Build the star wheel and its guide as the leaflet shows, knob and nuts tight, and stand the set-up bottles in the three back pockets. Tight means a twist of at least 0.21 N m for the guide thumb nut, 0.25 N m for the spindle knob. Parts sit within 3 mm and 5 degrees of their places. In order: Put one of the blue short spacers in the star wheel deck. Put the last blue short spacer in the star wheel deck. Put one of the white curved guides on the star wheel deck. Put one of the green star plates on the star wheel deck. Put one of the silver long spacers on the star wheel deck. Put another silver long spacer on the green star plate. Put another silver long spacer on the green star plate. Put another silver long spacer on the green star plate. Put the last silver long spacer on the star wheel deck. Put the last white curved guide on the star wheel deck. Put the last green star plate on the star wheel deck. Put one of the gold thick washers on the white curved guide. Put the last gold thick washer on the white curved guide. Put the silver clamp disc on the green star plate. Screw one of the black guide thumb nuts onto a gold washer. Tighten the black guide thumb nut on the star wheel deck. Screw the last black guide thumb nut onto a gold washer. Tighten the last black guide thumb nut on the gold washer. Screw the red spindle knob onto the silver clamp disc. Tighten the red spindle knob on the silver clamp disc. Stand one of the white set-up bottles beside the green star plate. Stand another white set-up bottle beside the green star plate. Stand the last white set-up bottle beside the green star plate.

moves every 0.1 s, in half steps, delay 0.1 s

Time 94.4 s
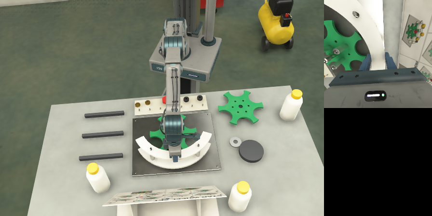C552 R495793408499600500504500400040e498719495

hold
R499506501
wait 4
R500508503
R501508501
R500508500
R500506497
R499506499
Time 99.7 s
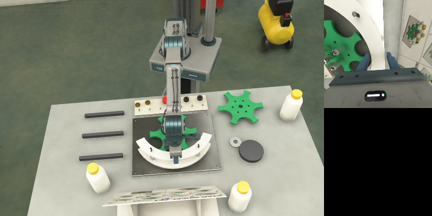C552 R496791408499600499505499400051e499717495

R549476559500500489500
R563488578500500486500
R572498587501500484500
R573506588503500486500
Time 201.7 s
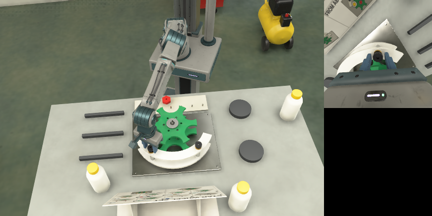C552 R469788415500600500409500542038e498714497

R499500501500390500500
R500500500500390500500
R500500500500390500500
R500498500500390500500
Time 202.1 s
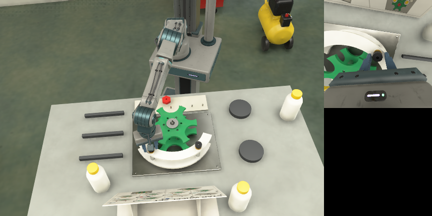C552 R469788415500600500407500463038e494712498

R500498500500390500500e485496504
R500500500500390500500
R500500500500388500500
R499500501500388500500
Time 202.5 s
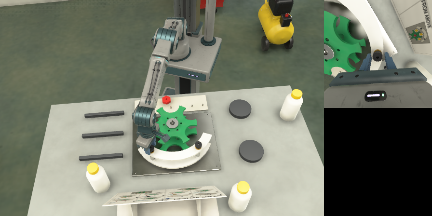C552 R470788415500600500463500407038e490712499

R499500501499390499500
R500500500499390499500
R500500500500390500500e486502503
R500500500500390500500
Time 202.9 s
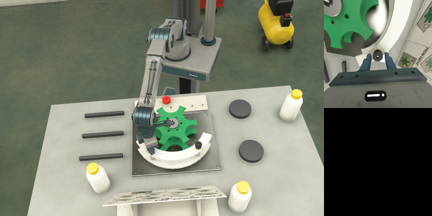C552 R469788415500600499552499415038e485711500

R500500500500398500500
R499500501500436500500
R500500500500476500500
hold
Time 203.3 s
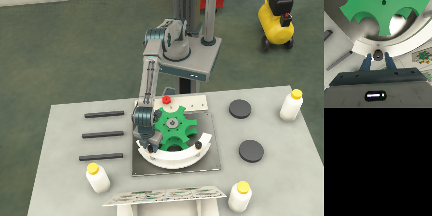C552 R469788415500600500590500457038e482712501

hold
R500500500500500500462
hold
hold
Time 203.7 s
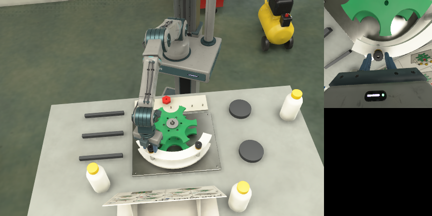C552 R469788415500600500591500459038e482712501

hold
R499500501500508500500
R499500501500546500500
R499500501500586500500
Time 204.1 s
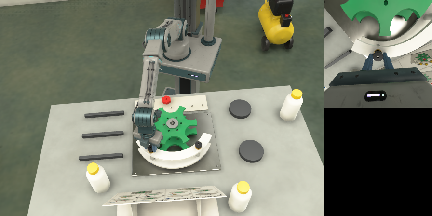C552 R469788415500600499589500454029e483712500

R500500500500606500500
R500500500500610500500
R500500500500612500500
R500500500500612500500e527500495
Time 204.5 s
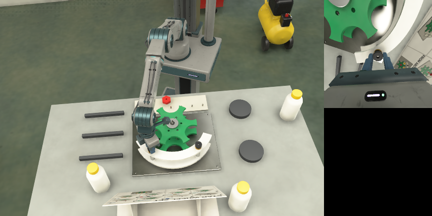C552 R469788415500600499540499409029e486712500

R501500499500610500500
R501500499500610500500
R501500499500610500500
R500500497500610500500
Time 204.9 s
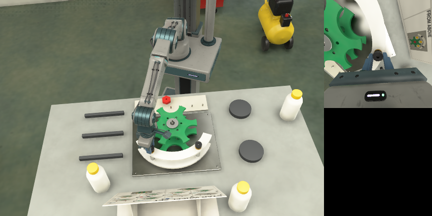C552 R469788415500600499460499408029e491712499

R500500497500610500500
R500500497500612500500
R499500496500612500500
R499500496500610500500
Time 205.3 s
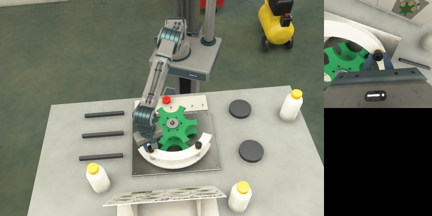C552 R470788416500600499403500476029e495712498

R499500496500610500500e523512491
R499500496500610500500
R499498496500610500500
R497498494499610501500
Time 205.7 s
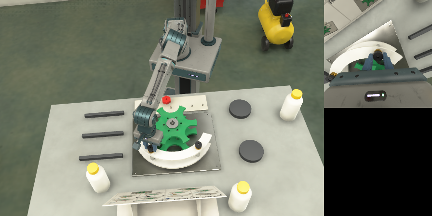C552 R470789416500600500416500554029e500715497

R497498494499612501500
R496498496499612501500
R496498496499610501500
R497498497499610501500
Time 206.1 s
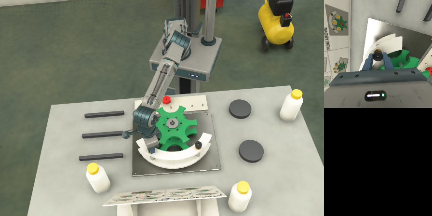C552 R470789415500600500473500596029e502716496

R496498499500610500500e520514491
R496498499500610500500
R496498499501612501500
R497498500501612501500
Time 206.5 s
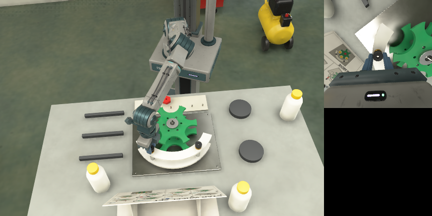C552 R470789415501600499560500580029e507719494

R497498500501610501500
R497498500501610501500
R497498500500610500500
R499498501500604500515
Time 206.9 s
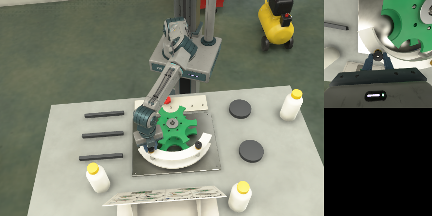C552 R470789415500600499598500521029e509721494

R499498501500566500510
R500500500
hold
R500502500500492500500
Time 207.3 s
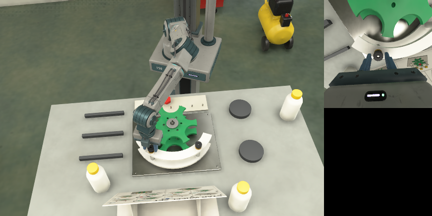C552 R469789415500600499596500472039e510722493

R501500501500454500500e500500500
R500500500500414500500
R500500500500394500500
R499498501500390500500
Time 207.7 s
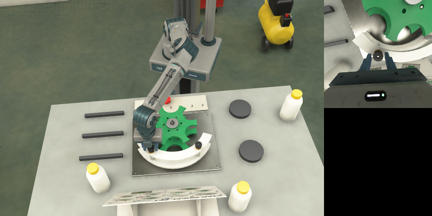C552 R470789415500600499600500504039e509721493

R499500501500390500500
R500500500500390500500
R500500500500388500500e490492504
R500498500500388500500
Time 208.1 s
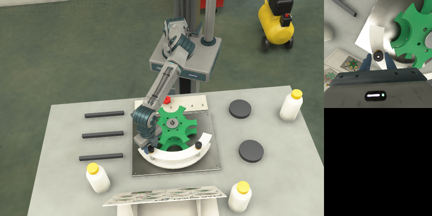C552 R470789415500600500558500582039e505718495

R500498500500390500500
R500500500500390500500
R499500501500390500500
R500500500500390500500
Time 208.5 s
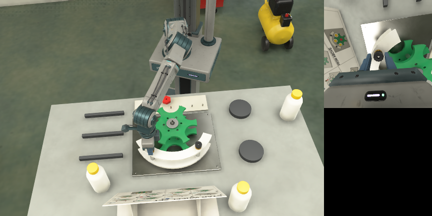C552 R470789415500600500479500598039e502716496

R500498500500390500500
R500500500500390500500e487494504
R499500501500390500500
R500500500500390500500
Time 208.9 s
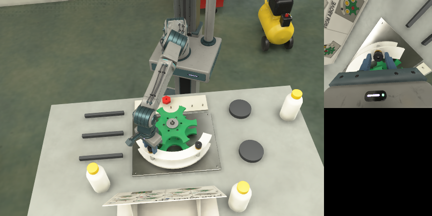C552 R469788415500600500420500560039e499714497

R500500500500388500500
R500500500500388500500
R501500501500390500500
R499500501500390500500
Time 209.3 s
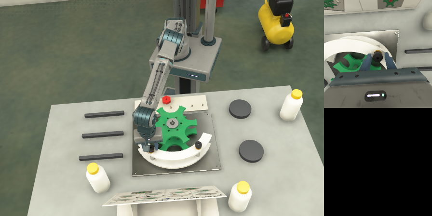C552 R470789415500600500402500482039e495713498

R499500501500390500500e486496503
R500500500500390500500
R500500500500390500500
R500498500499390499500
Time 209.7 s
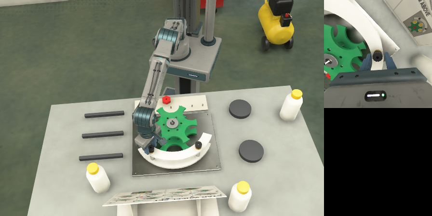C552 R470789415500600500454500411039e490712499

R500498500499390499500
R500500500500390500500
R500500500500390500500
R500500500500388500500
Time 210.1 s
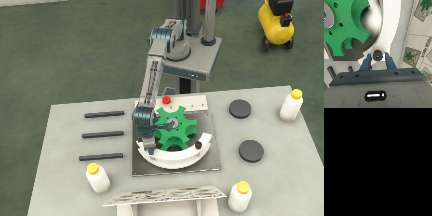C552 R469788415500600499524499403039e487712500

R499500501499388501500e487498504
R499500501499398501500
R503500500500436500500
R500500500500476500500
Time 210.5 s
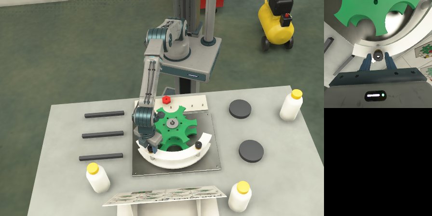C552 R469789415499600499586500449039e483711501

hold
hold
R500498500500502500461
hold
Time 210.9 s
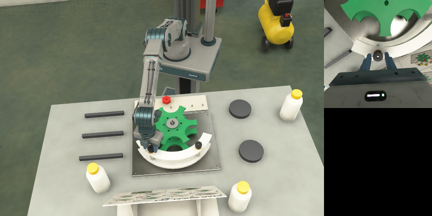C552 R469789415499600499591500459039e483712501

hold
hold
R500500500500506500500
R500500500500544500500
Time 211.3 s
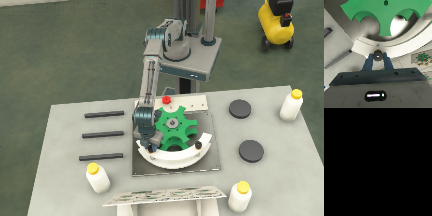C552 R469789415500600499591500458028e483712501

R500500500500586500500
R500500500500608500500
R500500500500610500500
R500500500499610499500
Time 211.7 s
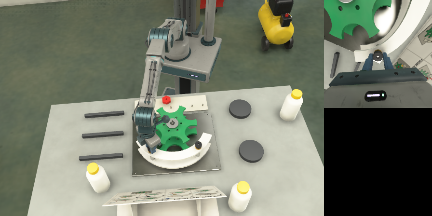C552 R469789415500600500540500408028e486711500

R500500500499610499500
R499500499500612500500
R500500497500612500500e527504493
R500500497500610500500
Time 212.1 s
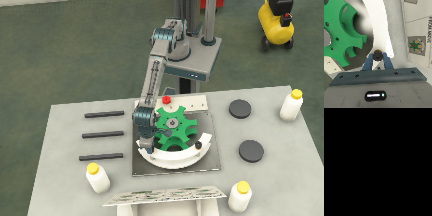C552 R469789415500600499470499405028e489712499

R500500497500610500500
R500500497500610500500
R500500497500610500500
R500500497500612500500
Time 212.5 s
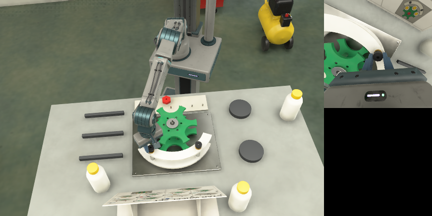C552 R470789415500600500406500466028e495712498

R499500496500612500500
R499500496500610500500
R499500496500610500500e521512495
R499500496499610501500
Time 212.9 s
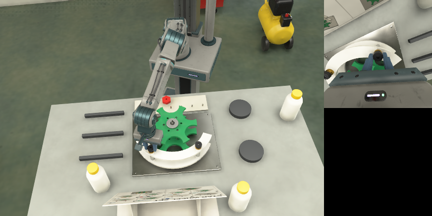C552 R470789415500600500407500536028e497714497

R499500496499610501500
R497500497499612501500
R497500497500612500500
R497500497500610500500
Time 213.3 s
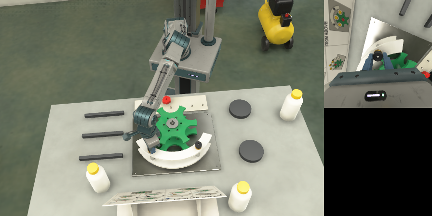C552 R470789415500600500473500596028e502716496

R497500497500610500500
R497500497500610500500e521516493
R497500497501612501500
R499500499501612501500
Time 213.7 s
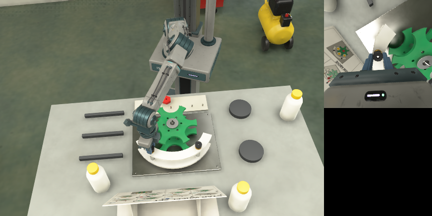C552 R470789415501600499542500591028e505718495

R499500499500610500500
R499500499500610500500
R499500499500610500500
R499500499500610500500
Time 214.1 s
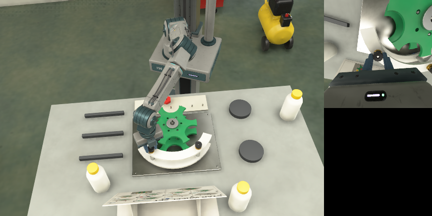C552 R470789415500600500595500531028e508720494

R499500499500604500515
R499500499500566500510
R500500500500524500500
hold
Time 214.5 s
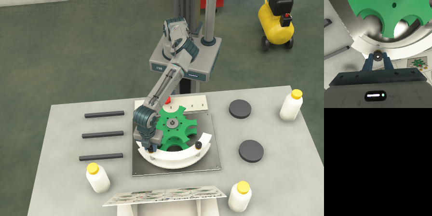C552 R470789415500600500596500472028e510722493

hold
hold
R500500500500500500500
hold
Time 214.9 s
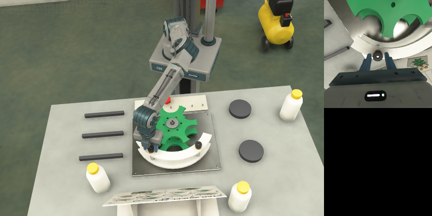C552 R470789415500600499596500472038e510722493

R499498501500492500500
R499500501500454500500e499500499
R499500499500414500500
R500500500500394500500
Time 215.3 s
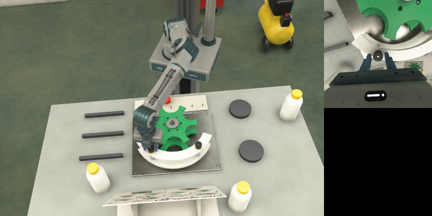C552 R470789415500600500600500504038e509722493

R500498500500390500500
R499500501500390500500
R500500500500390500500
R500500500500390500500e490490504
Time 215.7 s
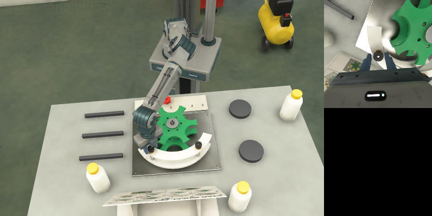C552 R470789415500600500566500575038e506719494

R500500500500388500500
R500500500500388500500
R500498500499390499500
R499498501499390499500
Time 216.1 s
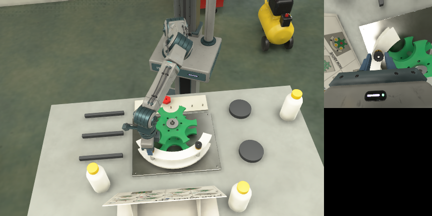C552 R470789415500600499489501599038e503716495

R499500501500390500500
R500500500500390500500e489496503
R501500499500390500500
R500500500500390500500
